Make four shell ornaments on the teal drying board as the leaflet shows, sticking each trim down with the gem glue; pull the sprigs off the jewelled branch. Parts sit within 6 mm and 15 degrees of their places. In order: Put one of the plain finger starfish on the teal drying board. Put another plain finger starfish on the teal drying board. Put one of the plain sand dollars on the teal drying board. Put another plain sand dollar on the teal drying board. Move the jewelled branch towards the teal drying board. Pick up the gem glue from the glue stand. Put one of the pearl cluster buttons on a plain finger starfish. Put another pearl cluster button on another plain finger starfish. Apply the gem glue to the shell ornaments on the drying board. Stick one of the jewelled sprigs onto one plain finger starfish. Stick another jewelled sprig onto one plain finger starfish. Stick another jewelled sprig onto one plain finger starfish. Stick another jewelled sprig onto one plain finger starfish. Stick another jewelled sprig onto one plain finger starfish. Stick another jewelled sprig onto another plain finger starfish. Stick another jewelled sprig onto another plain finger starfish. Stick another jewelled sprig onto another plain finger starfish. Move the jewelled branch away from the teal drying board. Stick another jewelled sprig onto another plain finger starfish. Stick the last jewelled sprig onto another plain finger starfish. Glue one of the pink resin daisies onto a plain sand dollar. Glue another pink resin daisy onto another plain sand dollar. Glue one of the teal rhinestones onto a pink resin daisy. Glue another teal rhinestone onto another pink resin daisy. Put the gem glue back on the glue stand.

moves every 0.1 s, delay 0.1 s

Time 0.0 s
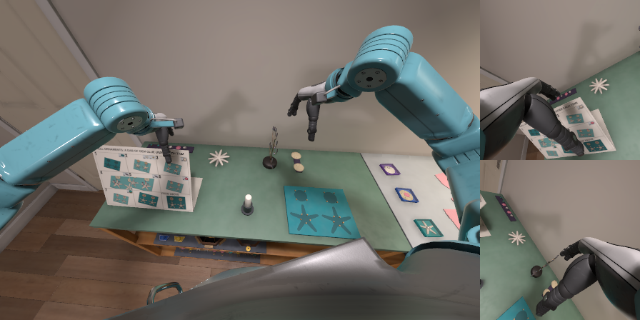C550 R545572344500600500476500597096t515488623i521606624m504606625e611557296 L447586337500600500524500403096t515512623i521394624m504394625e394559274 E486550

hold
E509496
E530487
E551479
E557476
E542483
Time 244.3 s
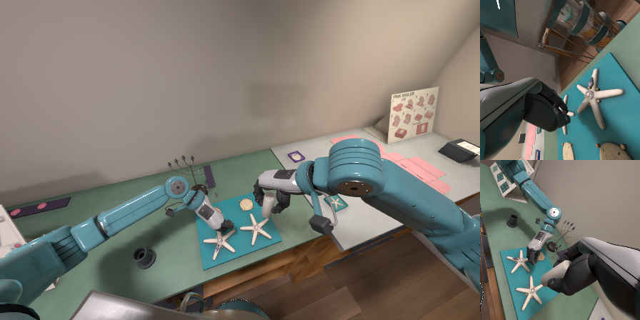C544 R518592303495600498424498565021t515527624i521563626m504562624e602574270 L488644313532593519434508575008t515465624i521442626m504441626e405594280 E510544

L507509492483509522500
R500500501 L502508494488507519500
L498509495492504514500
L497511497495502508500
L499513499
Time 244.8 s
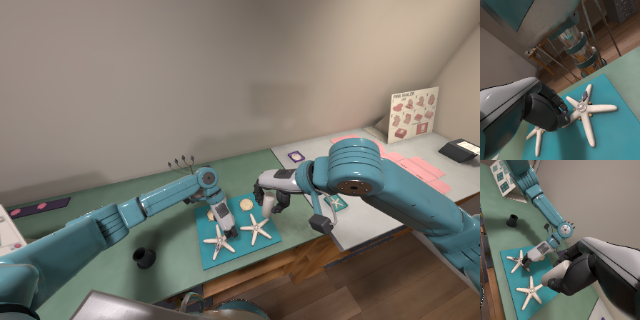C544 R518592304495600498424498565021t515527624i521563626m504562624e602574270 L488649309504600497441505580008t515465624i521442626m504441626e419593290 E510544

L500510500
L501505500
L500502500
hold
hold
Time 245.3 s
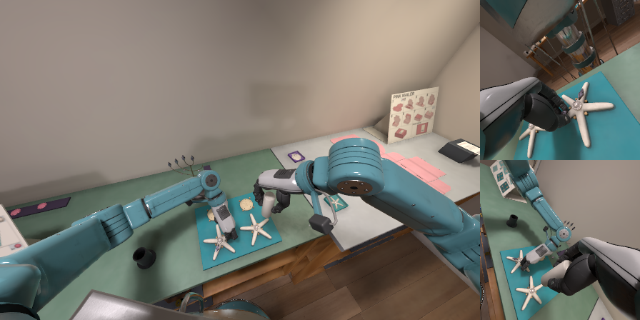C544 R518592304495600498424498565021t515527624i521563626m504562624e602574270 L488652309503600496441505581008t515465624i521442626m504441626e421594290 E510544

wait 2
L500501500
L500503500500500501500
L500505500
L500505500
L500505500
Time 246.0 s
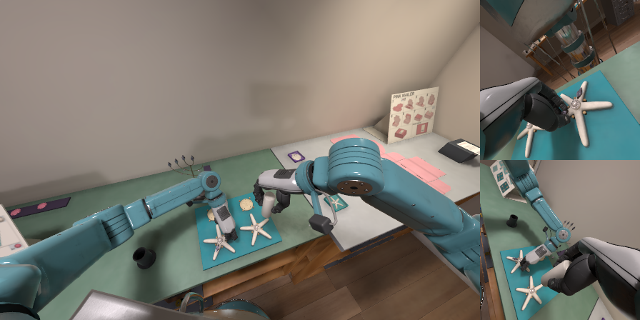C544 R518592304495600498424498565021t515527624i521563626m504562624e602574270 L488654309502600496441504580008t515465624i521442626m504441626e421594290 E510544

L500505500
L500500500
hold
hold
hold
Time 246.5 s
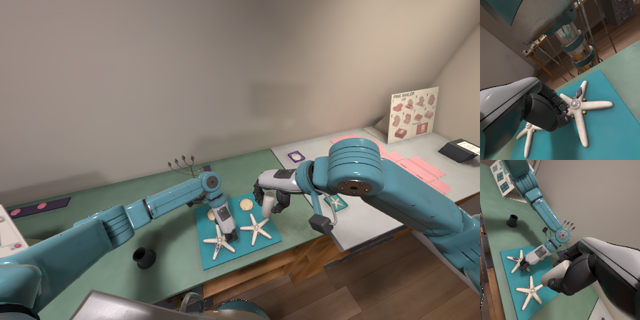C544 R518592304495600498424498565021t515527624i521563626m504562624e602574270 L488654309502600496441504581008t515465624i521442626m504441626e422595290 E510544

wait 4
Lt500501500m500499500
Lt500502500i500498500m500498500
Lt500503500i500497500m500497500
Lt500503500i500496500m500497500
Li500495500m500497500
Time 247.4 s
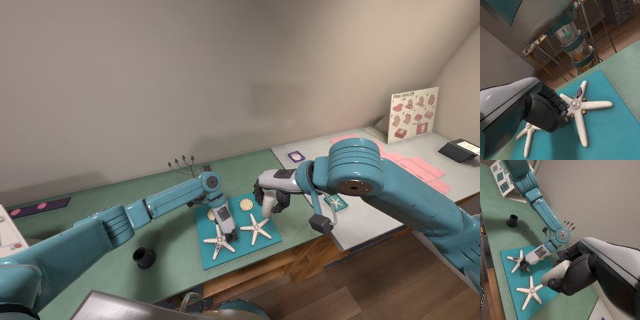C544 R518592304495600498424498565021t515527624i521563626m504562624e602574270 L488654309502600496441504581011t515466624i521441625m504440626e422595290 E510544

hold
Li500495501
hold
Li500496501
Lm500499500
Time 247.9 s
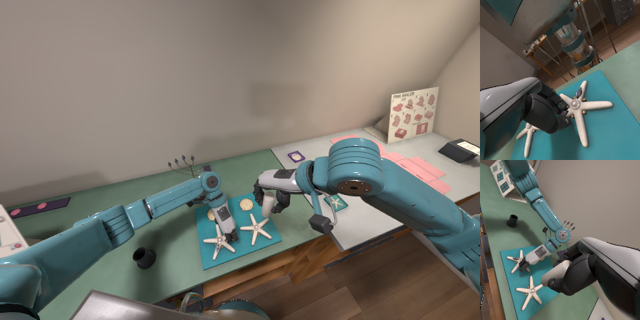C544 R518592304495600498424498565021t515527624i521563626m504562624e602574270 L488654309502600496441504581017t515468624i521436626m504437626e422594290 E510544

L500500500t500501500i500501500
L500498500m500500499
L500490500
L502483500501500498500
L509480499502500493500
L517482498503499486500t500499501i500502500m500502501
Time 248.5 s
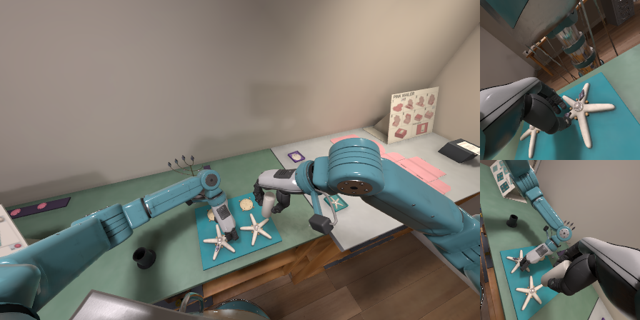C544 R518592304495600498424498565021t515527624i521563626m504562624e602574270 L489649309505600497441505581018t515469624i521436626m504437625e420594290 E510544

L524484499505498479500t501500500m500499500
L528485501508496474500t500499500m500501500
L526482505510493471500t500499500m500501500
L521480509512491471500
L514477514515489473500
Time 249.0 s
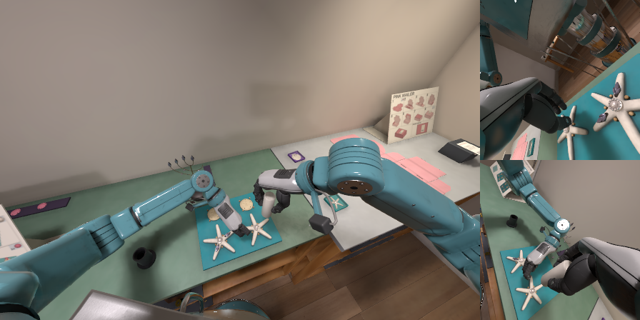C544 R518592304495600498424498565021t515527624i521563626m504562624e602574270 L503639311546588512440521578015t515468624i521438626m504438625e414599280 E510544

R499501500 L507476519516487475500
R495506499500498500500 L497475523517484478500
R490512499500495500500 L488474525519482481500
R484520498500492500500 L477475527520480484500
R479527497500490500500 L468476528521478487500
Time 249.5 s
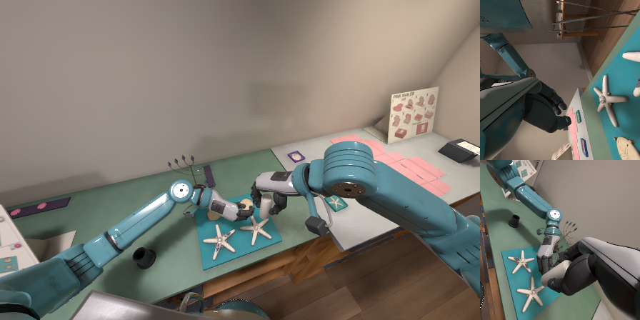C544 R515595303495600497421498562021t515527624i521563626m504562624e600577270 L503624324567553552430524567015t515468625i521438626m504438625e406603264 E510544

R473534497500487500500 L459478526521477491500
R469539497500485500500 L452479523520476494500
R468540496500484501500 L447480520520476498500
R468540496501484501500 L445482516519477501500
R471539496501485500500 L448484511516479503500
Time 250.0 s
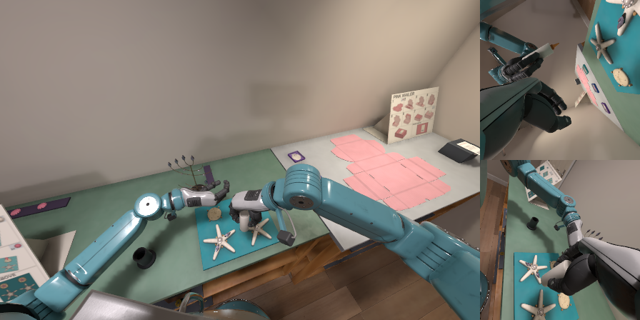C544 R500615302496600496408498539021t515527624i521563626m504562624e588585271 L478611338541519589409513539015t515468625i521438626m504438625e400604243 E510544

R475535497500487500500 L452486507513481503500
R480531498500489501500 L460488506511484504500e501499477
R486527498500492501500 L469491508509488504500e500499487
R493521499500496500500 L483494512505493503500e501501500
R498514500 L494498513e502502509
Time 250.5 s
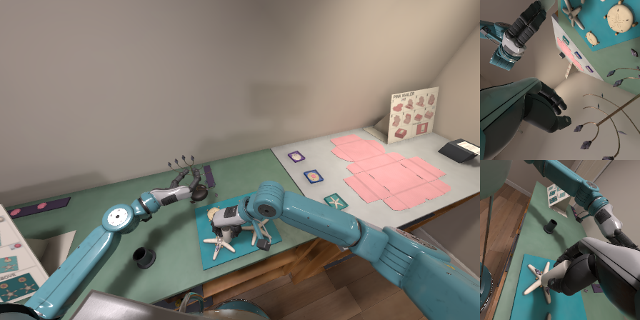C544 R489631300497600495402498520021t515527624i521563626m504562624e580589272 L456604343514501599401501514015t515468625i521438626m504438625e399603233 E510544

R500508501 L500499510e502502508
R500504500 L501500505e501501504
Le500500502
hold
hold
